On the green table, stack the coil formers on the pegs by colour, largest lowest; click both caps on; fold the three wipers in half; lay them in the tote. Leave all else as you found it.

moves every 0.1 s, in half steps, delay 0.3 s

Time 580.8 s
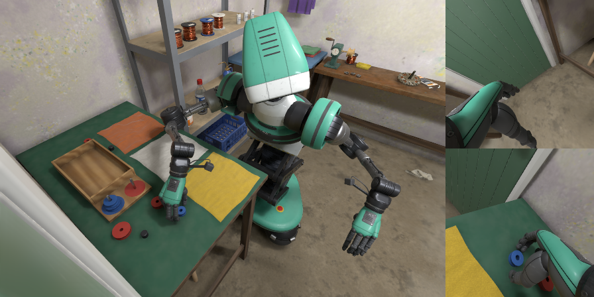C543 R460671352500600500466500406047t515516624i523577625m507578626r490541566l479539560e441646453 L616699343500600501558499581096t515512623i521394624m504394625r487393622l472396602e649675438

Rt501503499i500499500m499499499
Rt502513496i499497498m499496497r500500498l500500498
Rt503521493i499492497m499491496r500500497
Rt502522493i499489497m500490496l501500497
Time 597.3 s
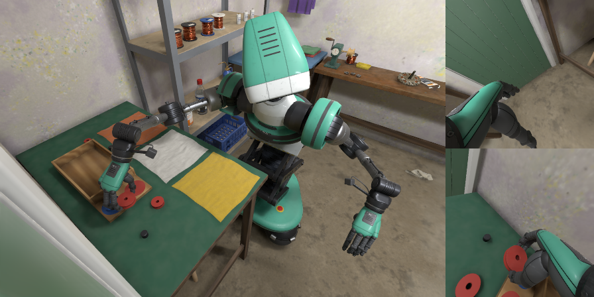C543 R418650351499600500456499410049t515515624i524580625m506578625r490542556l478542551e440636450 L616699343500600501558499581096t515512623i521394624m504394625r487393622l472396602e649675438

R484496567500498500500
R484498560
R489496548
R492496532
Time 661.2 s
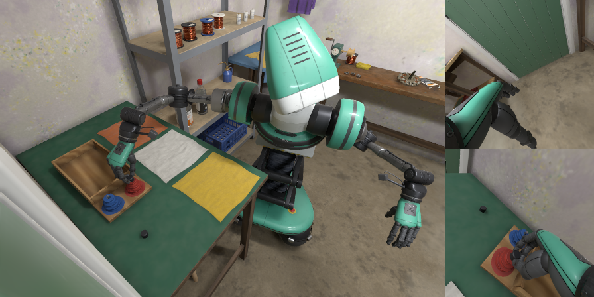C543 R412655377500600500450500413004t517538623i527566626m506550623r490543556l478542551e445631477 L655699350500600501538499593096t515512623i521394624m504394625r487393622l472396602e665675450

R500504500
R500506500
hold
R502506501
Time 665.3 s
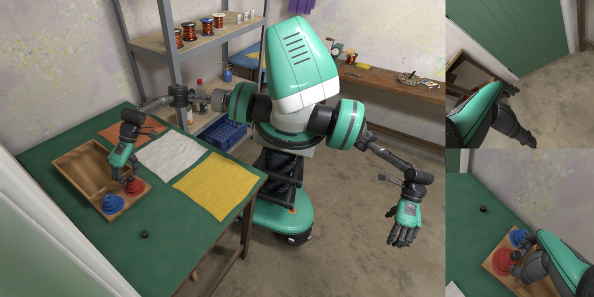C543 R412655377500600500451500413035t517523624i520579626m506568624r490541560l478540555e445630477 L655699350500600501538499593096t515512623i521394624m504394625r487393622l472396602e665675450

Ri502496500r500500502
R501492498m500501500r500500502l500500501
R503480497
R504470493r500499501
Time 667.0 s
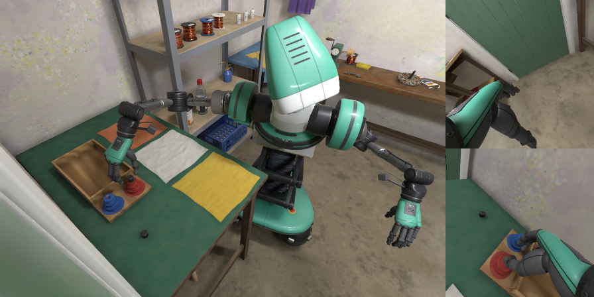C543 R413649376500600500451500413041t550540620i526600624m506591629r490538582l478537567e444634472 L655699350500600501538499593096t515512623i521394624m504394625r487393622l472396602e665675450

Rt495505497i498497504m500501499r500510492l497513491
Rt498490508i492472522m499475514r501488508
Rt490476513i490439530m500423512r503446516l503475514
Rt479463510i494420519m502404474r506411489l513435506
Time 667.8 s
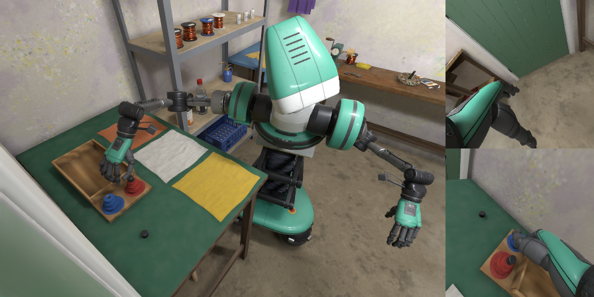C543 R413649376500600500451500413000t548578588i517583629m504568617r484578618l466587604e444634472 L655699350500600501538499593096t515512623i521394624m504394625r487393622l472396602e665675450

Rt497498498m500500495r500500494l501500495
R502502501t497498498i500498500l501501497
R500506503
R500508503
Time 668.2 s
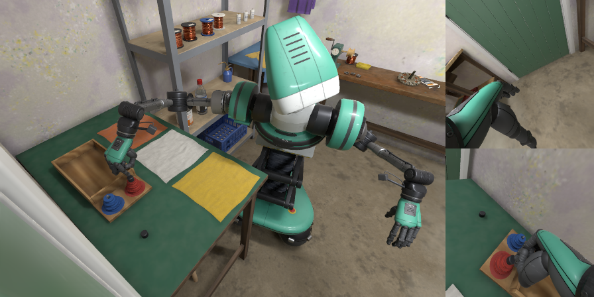C543 R413649376500600500451500413000t524547582i517550625m506543577r490540571l477538563e444634472 L655699350500600501538499593096t515512623i521394624m504394625r487393622l472396602e665675450

R500508503
R502506501
R500504500
R500504500
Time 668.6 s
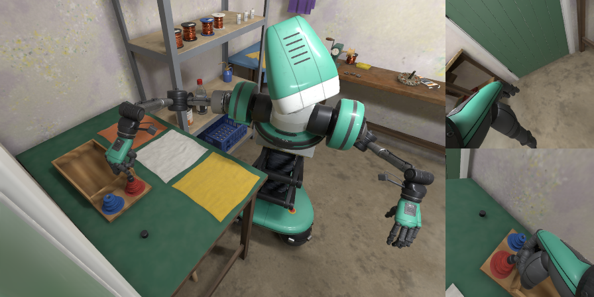C543 R413650376500600500451500413000t521545580i517547624m506544574r490540566l478539560e444633473 L655699350500600501538499593096t515512623i521394624m504394625r487393622l472396602e665675450

hold
R500502500
R500504500
Ri500502501
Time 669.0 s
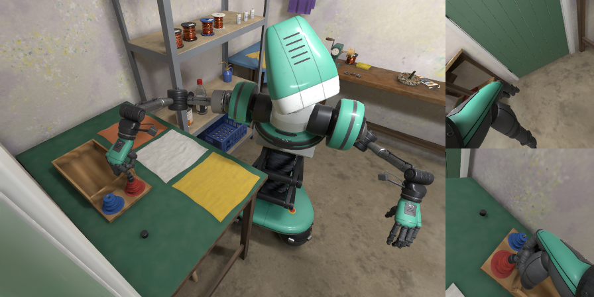C543 R413651376500600500451500413000t521544580i517547624m506544574r490540566l478539560e444633474 L655699350500600501538499593096t515512623i521394624m504394625r487393622l472396602e665675450

R500506500
hold
R500508500i499503501
R500510500
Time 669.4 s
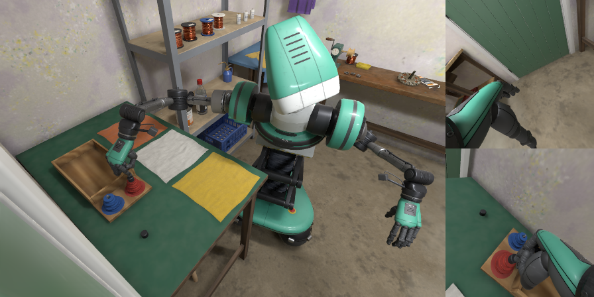C543 R413651376500600500451500413000t521544580i518547624m506544574r490540566l478539560e444633474 L655699350500600501538499593096t515512623i521394624m504394625r487393622l472396602e665675450

hold
R500512500
hold
R500514500i499504501
hold
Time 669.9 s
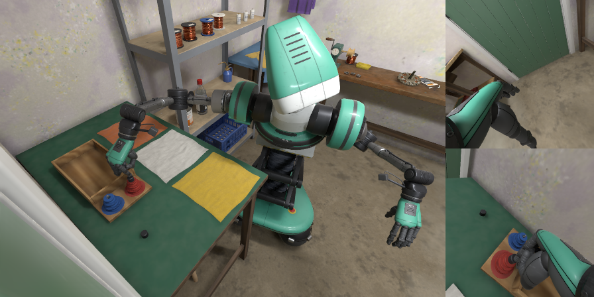C543 R413651376500600499450499413000t521544580i517547624m506544574r490540566l478539560e444633475 L655699350500600501538500593096t515512623i521394624m504394625r487393622l472396602e665675450

R497514500
R497514500
hold
R499516502
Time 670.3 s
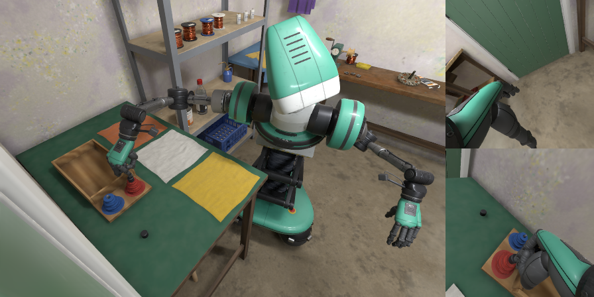C543 R413651376500600499450499413000t521544580i517546624m506544574r490540566l478539560e444632475 L655700350500600501538500593096t515512623i521394624m504394625r487393622l472396602e665675450

Ri499505502
R500518500i499506502
hold
R498522499i499506502
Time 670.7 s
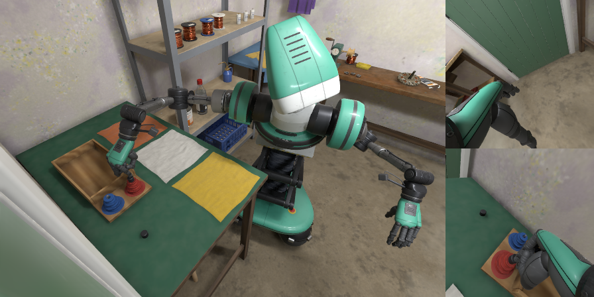C543 R413651376500600499450499413000t521544580i517546624m506544574r490540566l478539560e444632475 L655699350500600501538500593096t515512623i521394624m504394625r487393622l472396602e665675450

hold
R497524500
hold
R499526502
Ri499507502
R498528499
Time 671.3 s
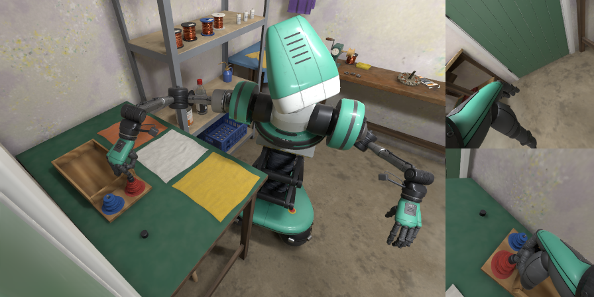C543 R413651376500600498450498413000t521544580i517547624m506544574r490540566l478539560e445632475 L655700350500600501538500593096t515512623i521394624m504394625r487393622l472396602e665675450

R498530499
hold
R498532499i498508502
hold
R498534499
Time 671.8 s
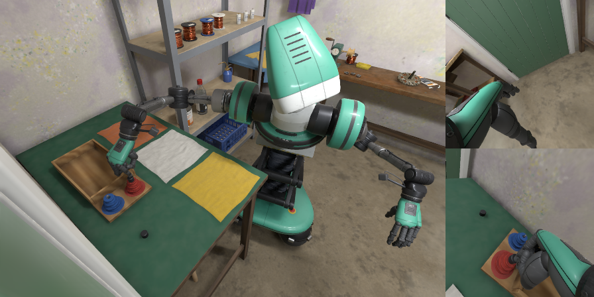C543 R413651376499600498450498413000t521544580i517547624m506544574r490540566l478539560e445632476 L655700350500600501538500593096t515512623i521394624m504394625r487393622l472396602e665675450

hold
R496504499501500498500i498509503
R497504497503500500500
R497506497i498509502
Ri499506502
Ri498508502 L500500500
Ri499506502
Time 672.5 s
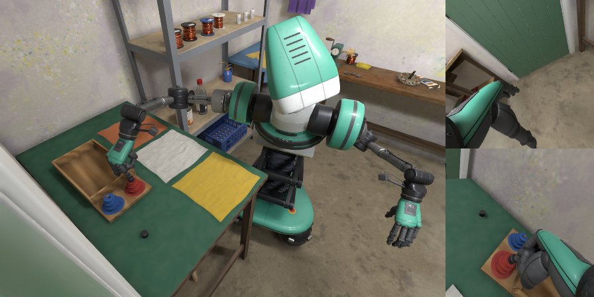C543 R413651376500600498450498413000t521544580i517548625m506544574r490540566l478539560e445632476 L655700350500600501538499593096t515512623i521394624m504394625r487393622l472396602e665675450

Ri499504501
R498504499504498498500
R498498499i499505501
R498492496i499504501
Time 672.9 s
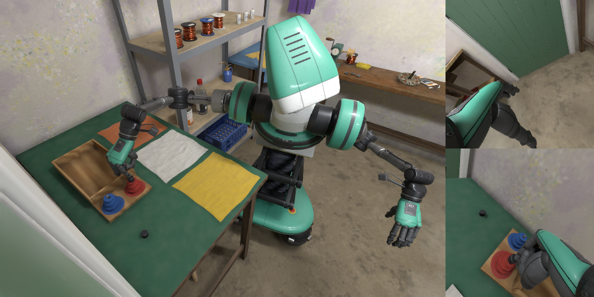C543 R413651376499600498450498413000t521544580i517550625m506544574r490540566l478539560e445632476 L655699350500600501538500593096t515512623i521394624m504394625r487393622l472396602e665675450

R498488496i499504501
R500488497i500499500
Ri501496499
hold
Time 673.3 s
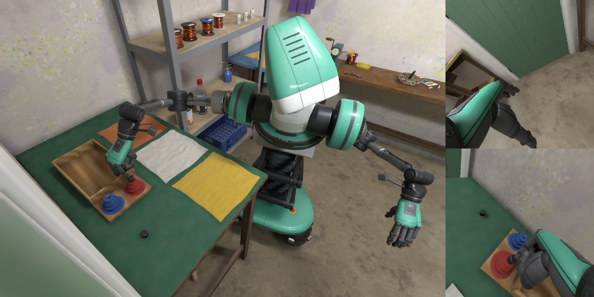C543 R413650376500600500451500413000t521544580i516554626m506544574r490540566l478539560e444634473 L655699350500600501538499593096t515512623i521394624m504394625r487393622l472396602e665675450

Ri501496499
hold
Rt500500505i499504501
Rt498494525i497522504
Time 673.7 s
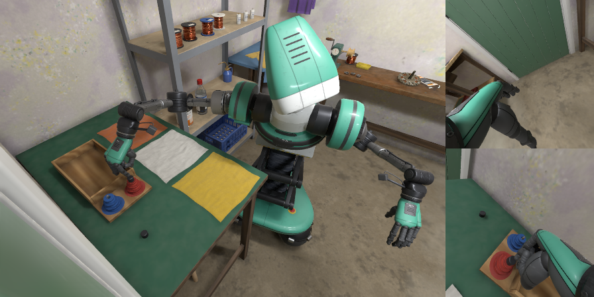C543 R413649375500600500451500413000t521544580i517550625m506544574r490540566l478539560e444635472 L655699350500600501538500593096t515512623i521394624m504394625r487393622l472396602e665675450

Rt496473541i497542502
Rt495449535i499545498
Rt497453517i501534495l501500500
Rt499470502
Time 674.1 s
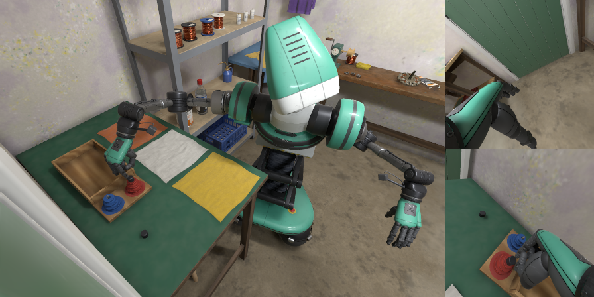C543 R413649375500600500451500413000t520542597i515564628m506544574r490540566l478539560e444635472 L655699350500600501538499593096t515512623i521394624m504394625r487393622l472396602e665675450

Rt499488498
hold
hold
hold
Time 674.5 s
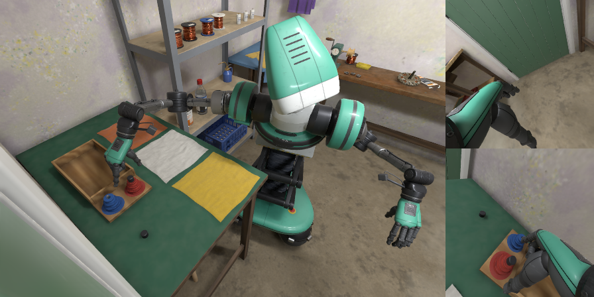C543 R413649375500600500451500413069t516490624i515604624m506544574r490540566l479539560e444635472 L655699350500600501538499593096t515512623i521394624m504394625r487393622l472396602e665675450

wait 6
R500504500t500508501i499497501
R500506500500502500500t500514501i499491501
R500506500t500515501i500488501
Rt500513500i500488500
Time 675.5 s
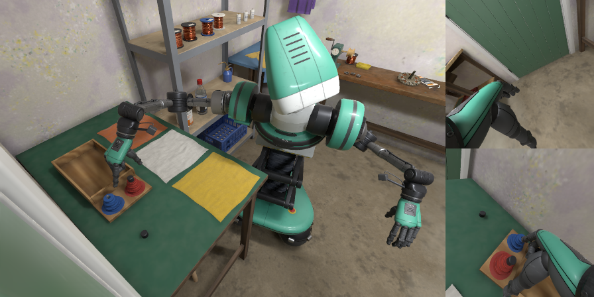C543 R413649375500600500451500413071t515489623i515605624m506544574r490540566l479539560e444635472 L655699350500600501538499593096t515512623i521394624m504394625r487393622l472396602e665675450

Rt500513500i500488500
Rt500514500i500488500
Rt500513500i500488500
Rt500509500i500488500
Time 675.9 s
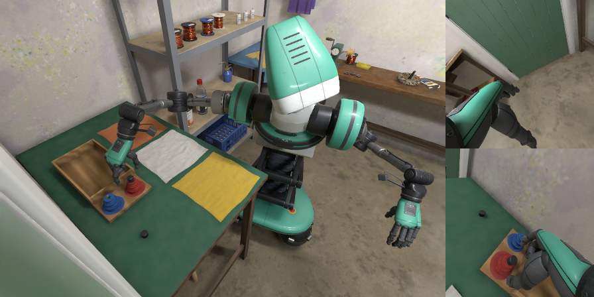C543 R413650375500600500450500413045t515507624i515590625m506544574r490540566l479539560e444634472 L655699350500600501538499593096t515512623i521394624m504394625r487393622l472396602e665675450

Rt500502500i500495500l500500499
Rt501514497i502484497m500500498r500500498l500500498
Rt500501500i500497500m500500501r499500500l500500499
Rt501507499i501491499m501500500r500500499
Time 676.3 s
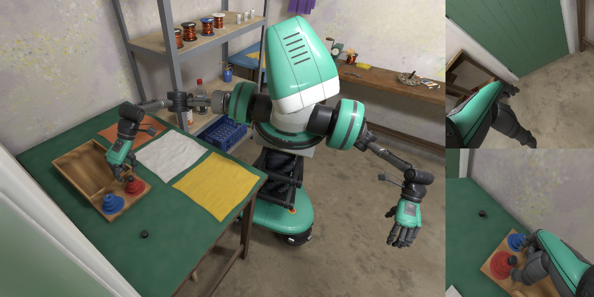C543 R413650375500600500450500413023t515521624i515575625m506543574r490540566l479539560e444634472 L655699350500600501538499593096t515512623i521394624m504394625r487393622l472396602e665675450

Rt500495501i499505501m500500501r500500501l500500501
R503508500t500496501
R503518500i499505501
R502524501
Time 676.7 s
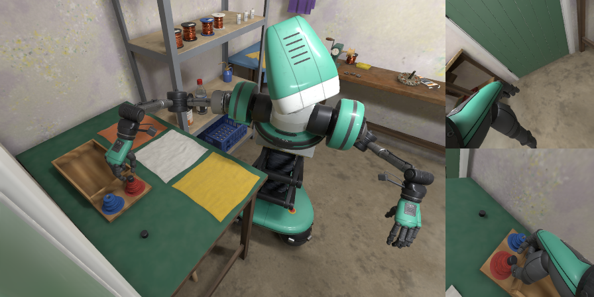C543 R413650375500600500450500413012t515527623i516566625m507543574r490540565l479539559e444634472 L655699350500600501538499593096t515512623i521394624m504394625r487393622l472396602e665675450

R500522500
R500514500
hold
hold
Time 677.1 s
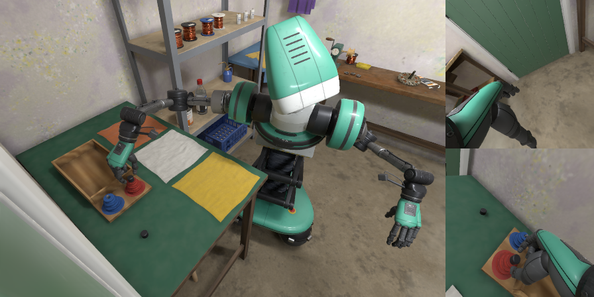C543 R413654375500600500450500413020t515523625i515572626m506543574r490540566l478539560e444634474 L655699350500600501538499593096t515512623i521394624m504394625r487393622l472396602e665675450

hold
Rt500507500i500494500
Rt500513500i500488500
Rt500505500i500494500
Rt500507498i500493498m500500499r500500499l501500499
Rt501510497i502491497m500500497r500500497l501500497
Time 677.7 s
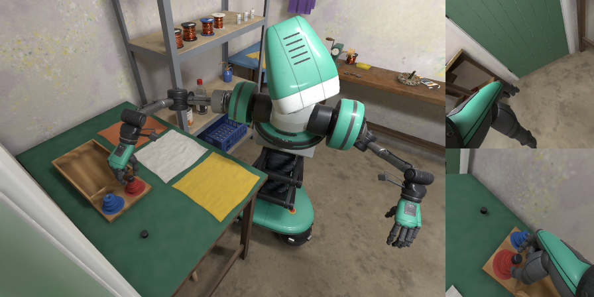C543 R413655375500600500450500413018t515524625i515570626m506543574r490540566l478539560e444633475 L655699350500600501538499593096t515512623i521394624m504394625r487393622l472396602e665675450

Rt501513496i502488496
Rm500500497r500500497l501500497
Rt501513496m500500497r500500497
Rm500500497r500500497l500500498
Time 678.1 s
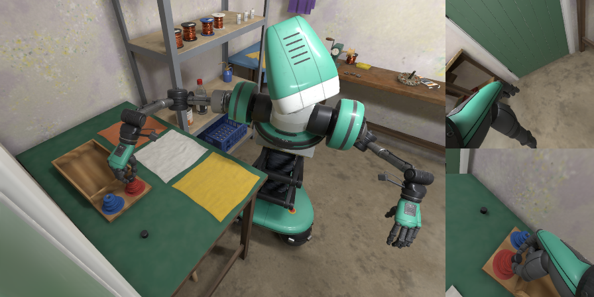C543 R413655375500600500450500413007t515531624i516563625m506544572r490540564l479539558e444633475 L655699350500600501538499593096t515512623i521394624m504394625r487393622l472396602e665675450

Rm500500497r500500497l500500498
hold
Rm500500497r500501497l500501498
hold
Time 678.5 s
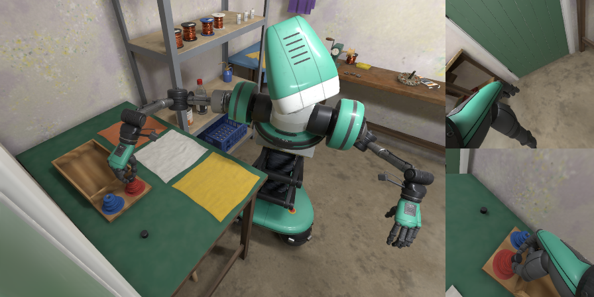C543 R413655375500600500450500413007t515532624i515563625m506544568r490540561l479539555e444633475 L655699350500600501538499593096t515512623i521394624m504394625r487393622l472396602e665675450

Rm500500497l500501498
Rm500501498r499501499
hold
hold
Rm500501499r500502499l500501499
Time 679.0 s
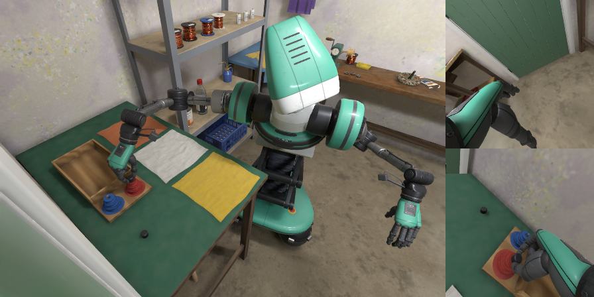C543 R413655375500600500450500413007t515532624i515563625m506544564r490541557l479541552e444633475 L655699350500600501538499593096t515512623i521394624m504394625r487393622l472396602e665675450

R500496500
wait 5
R500496500
hold
R500494500
hold
hold
hold
hold
R502498501
hold
hold
hold
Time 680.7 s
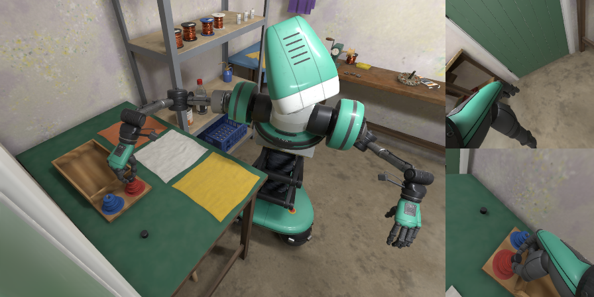C543 R413655375500600500450500413008t516531624i515563625m506545563r490543556l478542551e444633475 L655699350500600501538499593096t515512623i521394624m504394625r487393622l472396602e665675450

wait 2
Rt500511497
Rt500505499i501495499
Rt500499500i500501500
Rt500499500i500501500
Rt500498500i500501500
Rt500498500i500502500
R500500500t500496500i500504500
Rt500494500i500506500m500499505r500498503l500499504
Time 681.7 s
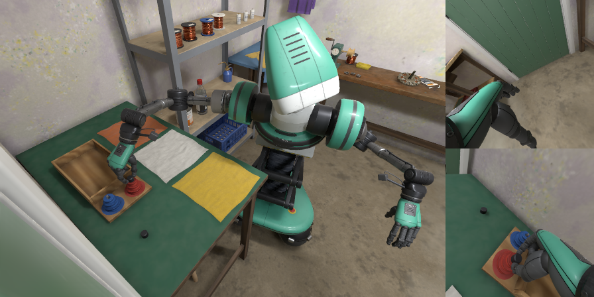C543 R413655375500600500450500413010t516530624i515565625m506545563r490543556l478542551e444633475 L655699350500600501538499593096t515512623i521394624m504394625r487393622l472396602e665675450

Ri500504500m500498507r500498506l500499503
Rm500498507r500500505l501498505
Rt500498500m500500506r500500503l500500503
Rm500500504r500500502l500500503
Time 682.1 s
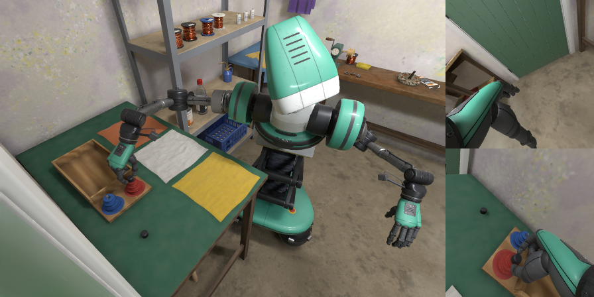C543 R413655375500600500450500413016t515526624i515569625m506545564r490542557l478541552e444633475 L655700350500600501538499593096t515512623i521394624m504394625r487393622l472396602e665675450

Rr500500502l500500502
Rm500500502r500500502
Rr500500502l501500501
Rl501500501
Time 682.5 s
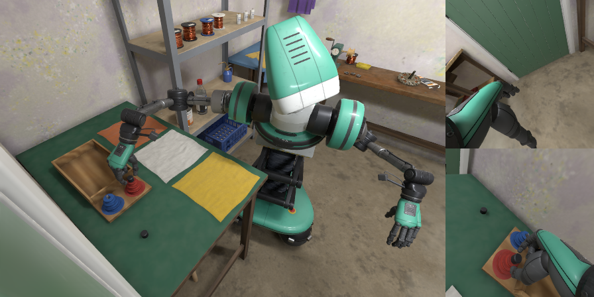C543 R413655375500600500450500413020t515523624i515571626m506543573r490541562l478540556e444633475 L655700350500600501538499593096t515512623i521394624m504394625r487393622l472396602e665675450

Rr500499501
Rr500499501l500499501
R500488500
R500474500
R507468488
R515472469500498500500
R526484449
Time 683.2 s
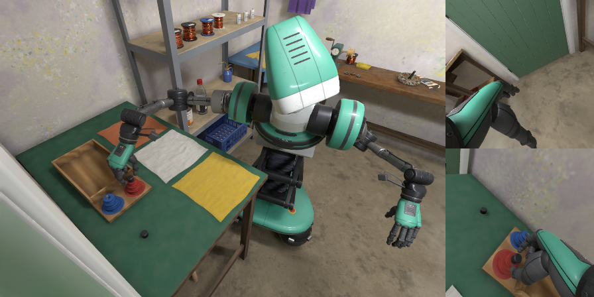C543 R413654375500600500450500413020t515522624i515571626m506543574r490540566l479539559e444633474 L655699350500600501538499593096t515512623i521394624m504394625r487393622l472396602e665675450

R531494437500496500500
R535498433
R535498433500496500500
R534504434
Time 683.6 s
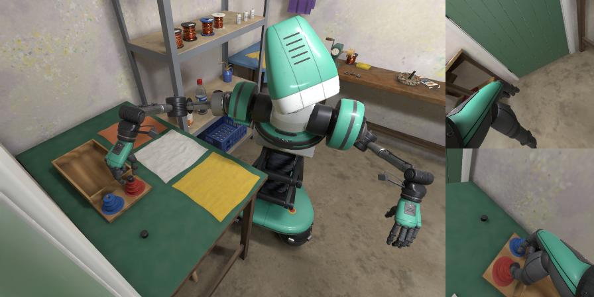C543 R416649370500600500451500413020t515522624i515571626m506543574r490540566l478539559e443639465 L655699350500600501538499593096t515512623i521394624m504394625r487393622l472396602e665675450

R531510435
R529518436
R528526438
R528532438
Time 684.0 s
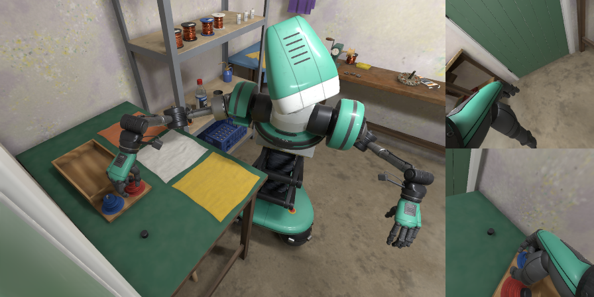C543 R423649356500600500453500412020t515522624i515571626m506543574r490540566l478539559e444643450 L655699350500600501538499593096t515512623i521394624m504394625r487393622l472396602e665675450

R528532438
R526536444
R522542451
R517544464
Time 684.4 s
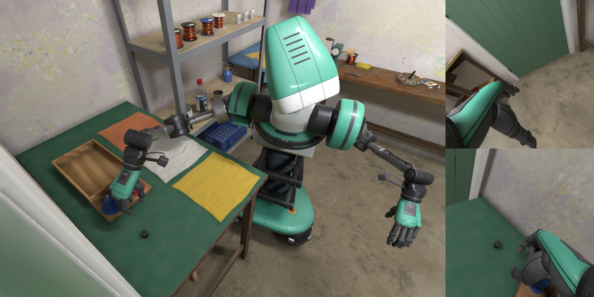C543 R429654343500600500453501412020t515522624i515571626m506543574r490540566l478539559e447646438 L655699350500600501538499593096t515512623i521394624m504394625r487393622l472396602e665675450

R511538478
R506526489
hold
hold
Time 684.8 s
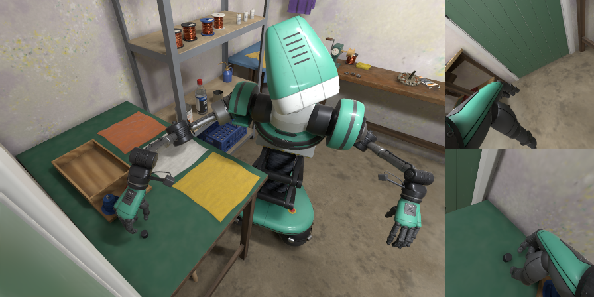C543 R433662332500600500453500412020t515522624i515571626m506543574r490540566l478539559e451649431 L655700350500600501538499593096t515512623i521394624m504394625r487393622l472396602e665675450

hold
hold
R499500502
R498504499
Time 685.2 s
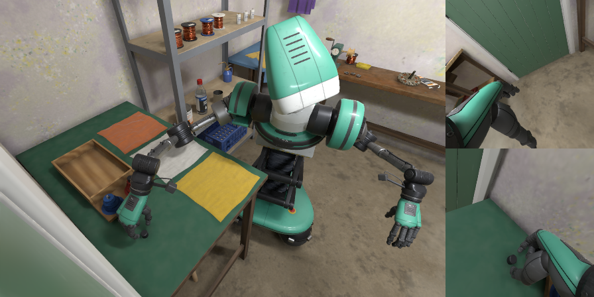C543 R434665331500600500453500412020t515522624i515571626m506543574r490540566l478539559e451650431 L655699350500600501538499593096t515512623i521394624m504394625r487393622l472396602e665675450

R497508497
R500512497
R500512500
R500510500
R500510500
R500510500
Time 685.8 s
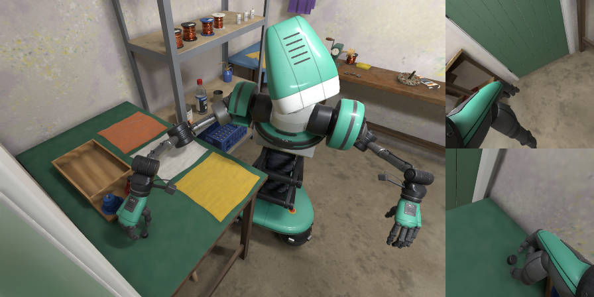C543 R434666331500600500453500412020t515522624i515571626m506543574r490540566l478539559e452651431 L655700350500600501538499593096t515512623i521394624m504394625r487393622l472396602e665675450

R500510500
R500506500
R502504501
R502504501
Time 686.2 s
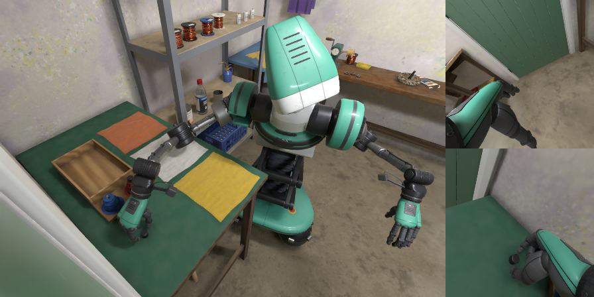C543 R434669331500600500453500412020t515522624i515571626m506543574r490540566l478539559e452652431 L655699350500600501538499593096t515512623i521394624m504394625r487393622l472396602e665675450

R499504502
hold
R500502500
R500504500
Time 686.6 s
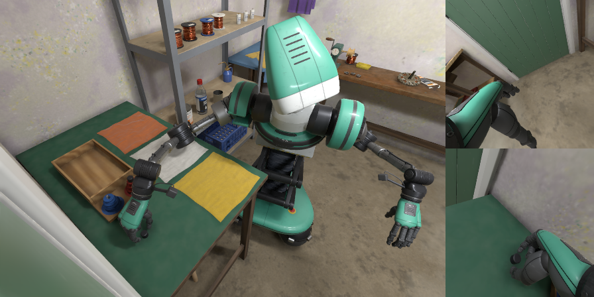C543 R434670331500600500453500412020t515522624i515571626m506543574r490540566l478539559e452652432 L655699350500600501538499593096t515512623i521394624m504394625r487393622l472396602e665675450

hold
R500500500
hold
Ri499500500
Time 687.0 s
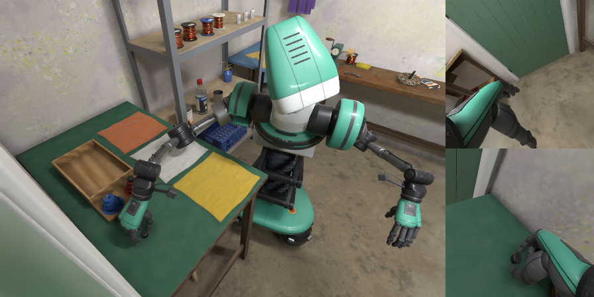C543 R434671331500600500453500412020t515522624i515571625m506543574r490540566l478539559e452652432 L655699350500600501538499593096t515512623i521394624m504394625r487393622l472396602e665675450

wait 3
R500498500
Rt500503500i500497500
Rt500508500i501491500
Rt500512500i501488500
R502498501t500509500
Rt500504498i500495498m500500499
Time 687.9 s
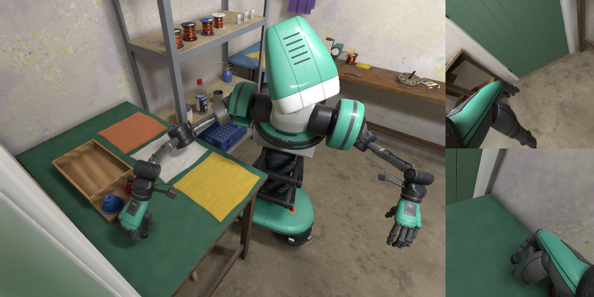C543 R434671330500600500453500412018t515524624i515570626m506543574r490540566l478539559e452652432 L655700350500600501538499593096t515512623i521394624m504394625r487393622l472396602e665675450

Rt501511496i502488495m500500497r500500497l501501498
Rt502518493i503482492
R499498502t502519494i503483494m500500497r500500497l501500497
Rt502519494i503483494m500500497r500500497l500500498
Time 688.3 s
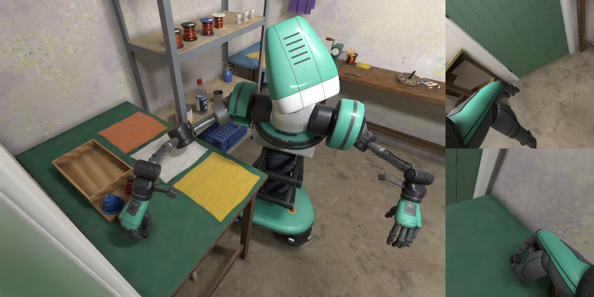C543 R434671331500600500453500412008t515530624i515562625m506544574r490540566l478539559e452652432 L655699350500600501538499593096t515512623i521394624m504394625r487393622l472396602e665675450

Rm500500497l500500498
Rm500500497r500500497l500500498
hold
Rm500500497r500501497l500501498
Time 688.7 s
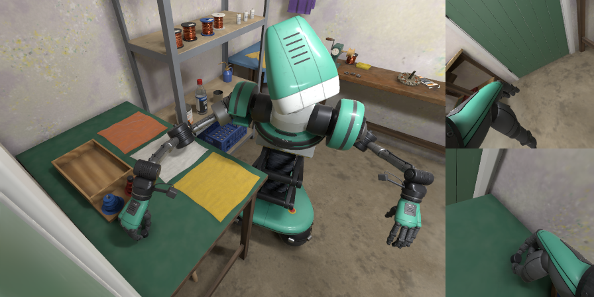C543 R434671331500600500453500412007t515531624i516562625m507544570r490540561l479540556e452652432 L655699350500600501538499593096t515512623i521394624m504394625r487393622l472396602e665675450

hold
Rm500500497r500501498l500501498
R500498500
R500486500
R500472500m500501498r499501499l500501499
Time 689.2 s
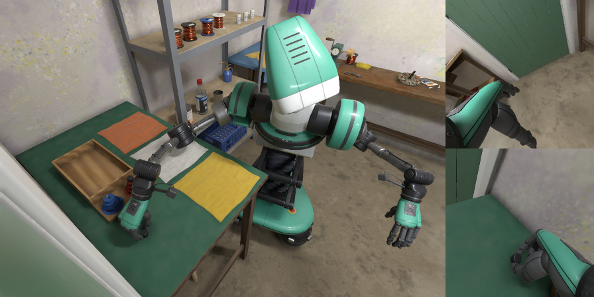C543 R434671331500600500453500412007t515531624i516562625m507544566r490541558l478541553e452652432 L655699350500600501538499593096t515512623i521394624m504394625r487393622l472396602e665675450

R493458505
R485452511500498500500
R471452523
R460458529
